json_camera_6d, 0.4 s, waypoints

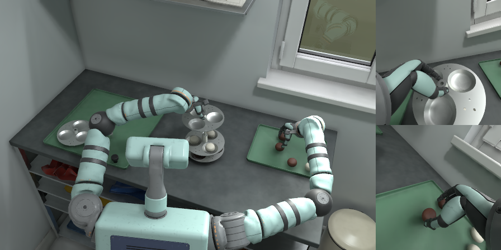R 389 61 1538, -29 70 65, -1 -68 73, 36, tips 13 6 105, 13 73 106, 6 36 62. L 56 -41 1426, 45 63 63, 5 68 -73, 9, tips 14 -23 104, 14 -51 106, 5 -38 52. Base. Camera 1155, 0 -73 -68
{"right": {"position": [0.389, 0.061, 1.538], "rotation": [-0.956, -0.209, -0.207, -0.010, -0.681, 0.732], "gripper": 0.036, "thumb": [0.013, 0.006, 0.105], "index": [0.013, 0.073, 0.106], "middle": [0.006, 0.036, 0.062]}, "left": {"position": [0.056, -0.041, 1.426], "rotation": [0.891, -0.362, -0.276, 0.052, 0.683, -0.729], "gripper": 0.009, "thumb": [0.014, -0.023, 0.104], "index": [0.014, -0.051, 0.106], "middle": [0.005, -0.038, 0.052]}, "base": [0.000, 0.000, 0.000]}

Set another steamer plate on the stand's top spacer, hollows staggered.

{"right": {"position": [0.389, 0.061, 1.538], "rotation": [-0.956, -0.208, -0.208, -0.010, -0.681, 0.732], "gripper": 0.037, "thumb": [0.013, 0.006, 0.105], "index": [0.013, 0.073, 0.106], "middle": [0.006, 0.036, 0.061]}, "left": {"position": [0.067, -0.030, 1.438], "rotation": [0.888, -0.365, -0.281, 0.052, 0.686, -0.726], "gripper": 0.000, "thumb": [0.014, -0.033, 0.101], "index": [0.015, -0.040, 0.102], "middle": [0.005, -0.037, 0.053]}, "base": [0.000, 0.000, 0.000]}
